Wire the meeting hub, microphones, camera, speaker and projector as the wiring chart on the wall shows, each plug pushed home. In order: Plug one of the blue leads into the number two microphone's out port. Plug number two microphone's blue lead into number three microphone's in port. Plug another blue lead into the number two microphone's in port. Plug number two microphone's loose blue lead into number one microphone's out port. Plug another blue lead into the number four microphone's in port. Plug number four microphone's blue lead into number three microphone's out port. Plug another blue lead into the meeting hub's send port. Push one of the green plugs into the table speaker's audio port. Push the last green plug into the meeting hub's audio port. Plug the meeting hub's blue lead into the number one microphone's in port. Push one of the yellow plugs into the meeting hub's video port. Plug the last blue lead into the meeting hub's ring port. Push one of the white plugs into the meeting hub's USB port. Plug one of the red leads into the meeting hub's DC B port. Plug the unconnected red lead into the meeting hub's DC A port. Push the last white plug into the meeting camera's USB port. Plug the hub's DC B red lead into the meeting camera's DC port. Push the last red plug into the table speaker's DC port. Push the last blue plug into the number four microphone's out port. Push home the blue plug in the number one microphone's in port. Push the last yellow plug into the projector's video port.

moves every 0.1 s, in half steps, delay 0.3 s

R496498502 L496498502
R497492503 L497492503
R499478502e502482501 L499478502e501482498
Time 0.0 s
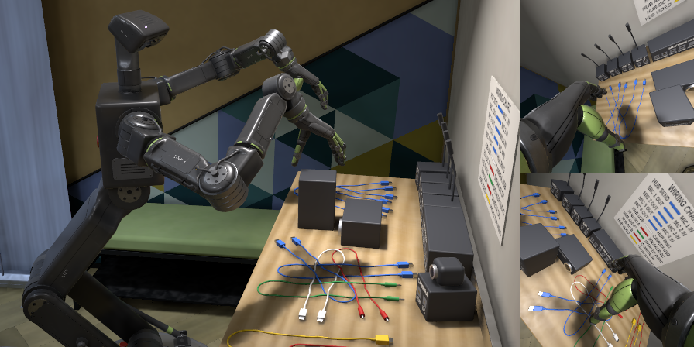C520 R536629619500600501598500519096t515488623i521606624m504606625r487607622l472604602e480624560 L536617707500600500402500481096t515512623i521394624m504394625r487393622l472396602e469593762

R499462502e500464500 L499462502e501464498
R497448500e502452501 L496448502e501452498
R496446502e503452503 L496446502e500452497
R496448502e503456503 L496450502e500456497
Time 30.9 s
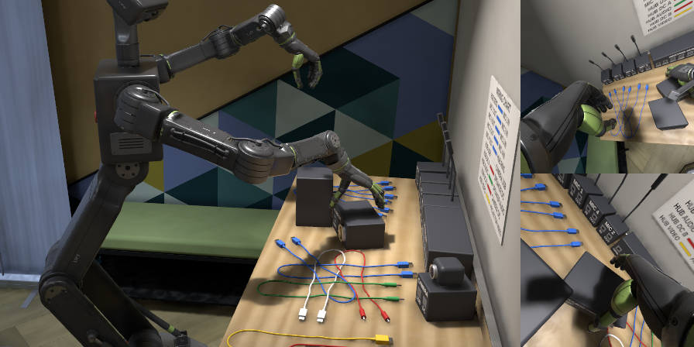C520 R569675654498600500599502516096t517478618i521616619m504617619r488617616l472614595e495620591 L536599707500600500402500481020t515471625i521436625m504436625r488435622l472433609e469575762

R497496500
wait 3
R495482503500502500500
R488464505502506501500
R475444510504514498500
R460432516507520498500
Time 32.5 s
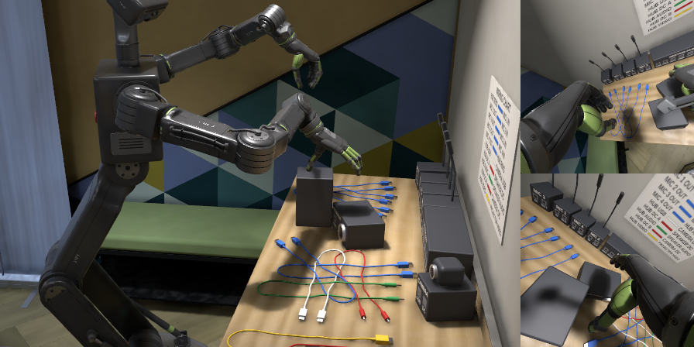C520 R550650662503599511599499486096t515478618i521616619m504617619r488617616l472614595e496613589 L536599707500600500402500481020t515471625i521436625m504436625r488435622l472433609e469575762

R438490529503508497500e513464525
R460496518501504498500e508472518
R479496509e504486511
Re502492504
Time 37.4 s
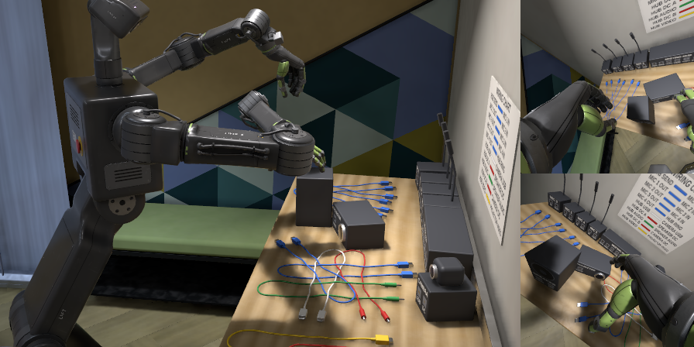C520 R524643643505599516600495498096t515478618i521616619m504617619r488617616l472614595e517605562 L522599678500600500410500456020t515471625i521436625m504436625r488435622l472433609e443575713

B498493504
B498494504
B498495503
B499496503
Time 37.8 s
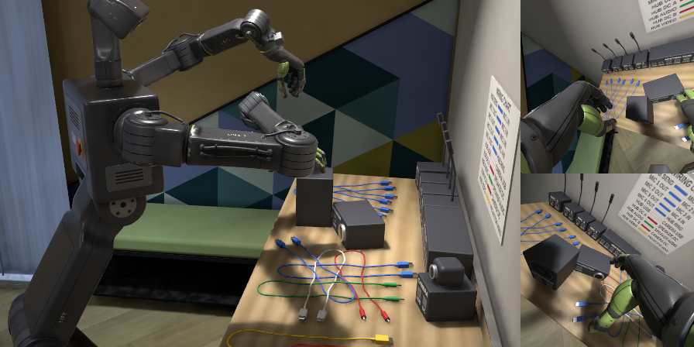C520 R524643641505599516600495499096t515478618i521616619m504617619r488617616l472614595e518605560 L522599676500600500411500454020t515471625i521436625m504436625r488435622l472433609e443575710

B499497502
B499498501
hold
B500499501
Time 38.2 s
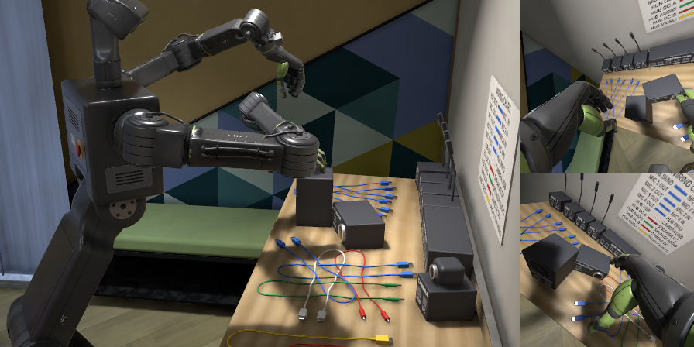C520 R524643640505599516600495500096t515478618i521616619m504617619r488617616l472614595e519605559 L521599675500600500411500454020t515471625i521436625m504436625r488435622l472433609e442575708

hold
hold
hold
hold
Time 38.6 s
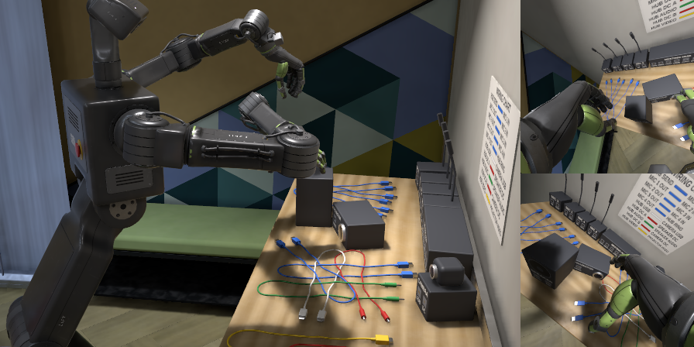C520 R524643640505599516600495501096t515478618i521616619m504617619r488617616l472614595e519605558 L521599675500600500412500453020t515471625i521436625m504436625r488435622l472433609e442575708

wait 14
R500512506500500497500e500494506
R502530513500500494500e501488511
R504552520499500492500
R503570524501502487500
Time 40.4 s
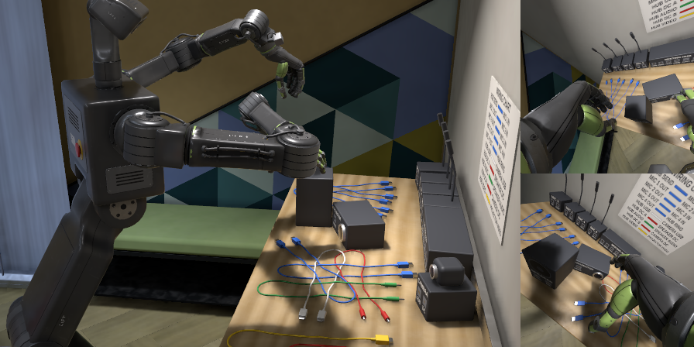C520 R524643640505599516600495501096t515478618i521616619m504617619r488617616l472614595e519605558 L521599675500600500412500453020t515471625i521436625m504436625r488435622l472433609e442575708

R493584526506502487500
R486592528510500488500e489536531
R485592529513496491500e489534525
R490588533512490495500
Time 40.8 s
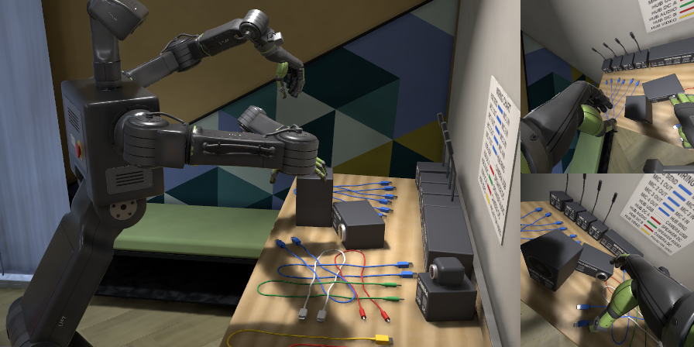C520 R526653644511598516599489500096t515478618i521616619m504617619r488617616l472614595e519606562 L521599675500600500412500453020t515471625i521436625m504436625r488435622l472433609e442576707

R503584542509484502500
R518578550505482507500
R521570542500486506500
R520564528500492503500
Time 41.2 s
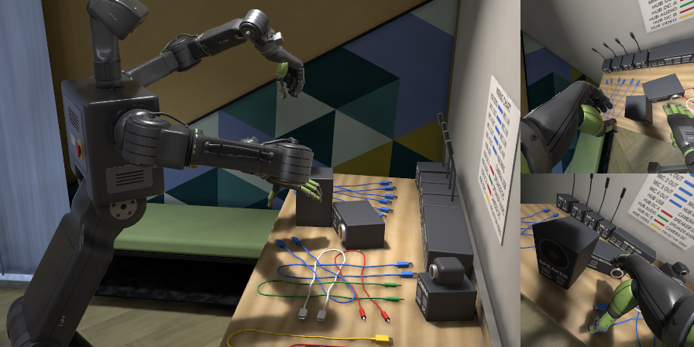C520 R524673651516596524598483502096t515478618i521616619m504617619r488617616l472614595e516615568 L521599675500600500412500453020t515471625i521436625m504436625r488435622l472433609e442575708

R515548516
R509532508
R504514501
hold
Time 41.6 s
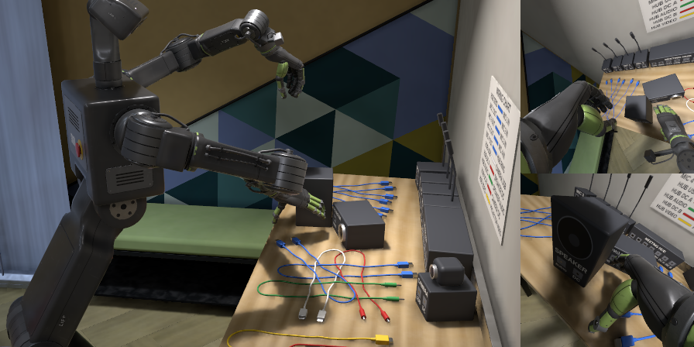C520 R528689660510596527598486512096t515478618i521616619m504617619r488617616l472614595e513622572 L521599675500600500412500453020t515471625i521436625m504436625r488435622l472433609e442575707

hold
hold
hold
hold
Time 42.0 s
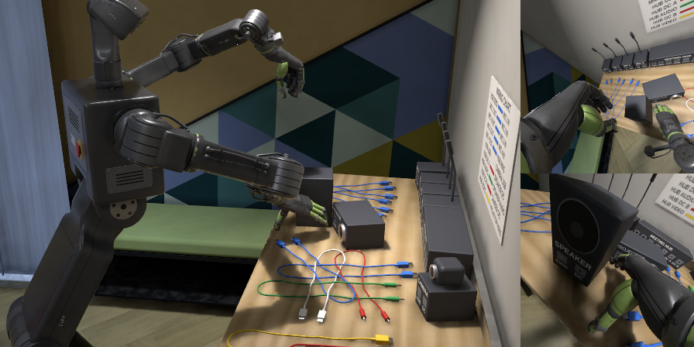C520 R529694661510596527598486512096t515478618i521616619m504617619r488617616l472614595e512625574 L521599675500600500412500453020t515471625i521436625m504436625r488435622l472433609e442575708

hold
hold
R500498500
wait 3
R498496506500498500500
R498496514500496500500
R503496518502494501500
R506498518502490501500
R509500521500488500500i504501499
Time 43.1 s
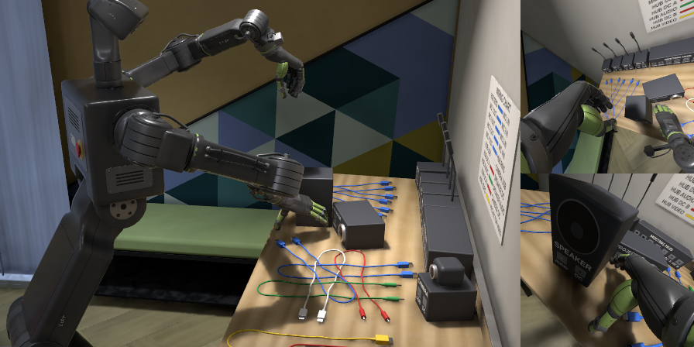C520 R529694662510596527598486512096t515478618i521616619m504617619r488617616l472614595e512624574 L521599675500600500412500453020t515471625i521436625m504436625r488435622l472433609e442575708

R509500523500486500500i505502498
R509500526499486502500i507504498
R506500526500486503500i509506498
R502500523500488503500i511508498
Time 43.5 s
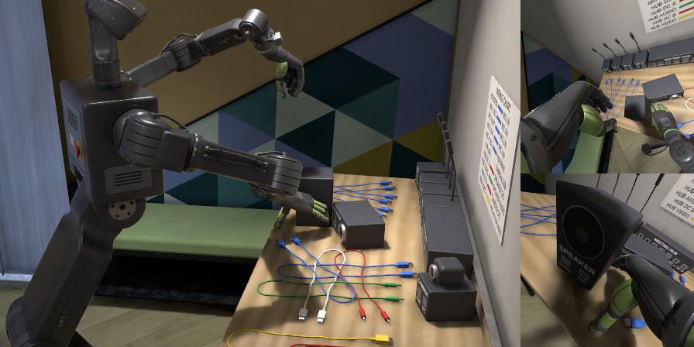C520 R530694664509596528598486516096t515478618i514613619m503617619r488617616l472614595e511624576 L521599674500600500412500453020t515471625i521436625m504436625r488435622l472433609e442575707

Ri513509498
Ri514509498
Ri515509498
Ri515509497
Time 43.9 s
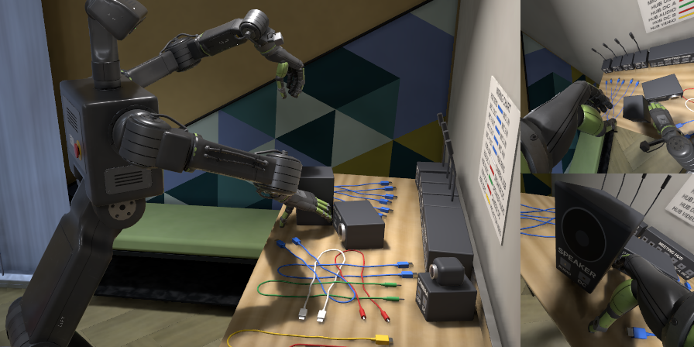C520 R533694667508596528597486520096t515478618i513611618m502617619r488617616l472614595e511623577 L521599674500600500412500453020t515471625i521436625m504436625r488435622l472433609e442576707

Ri515508497
Ri514504498
hold
R492492506i509500500
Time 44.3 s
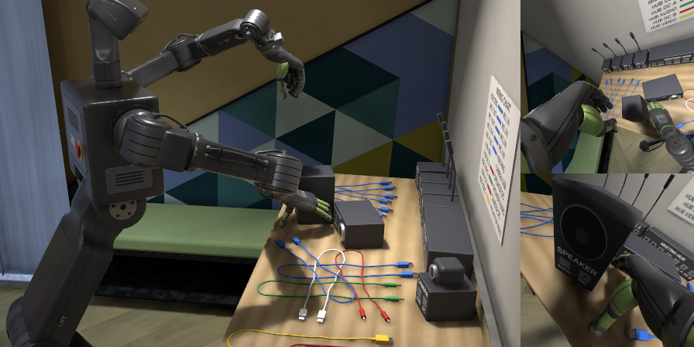C520 R533694668507596528597487521096t515478618i519617618m504617619r488617616l472614595e511623577 L522599675500600500412500453020t515471625i521436625m504436625r488435622l472433609e442576707

Ri507499500
Ri506498500
Ri504497501
Ri503496501
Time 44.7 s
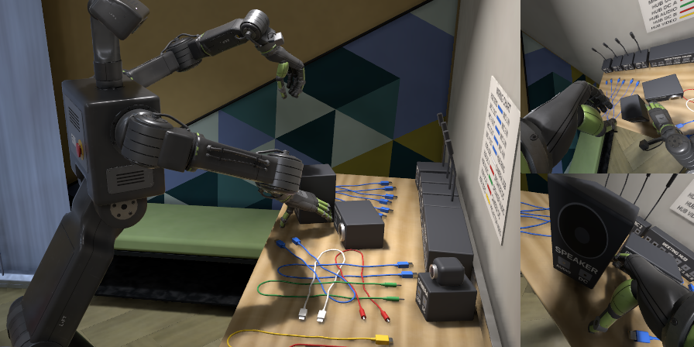C520 R533695668506596528597488521096t515477618i526621616m504617619r488617616l472614595e511623577 L522599675500600500412500453020t515471625i521436625m504436625r488435622l472433609e441575708

Ri502496502
hold
Ri501497502
Ri500496501
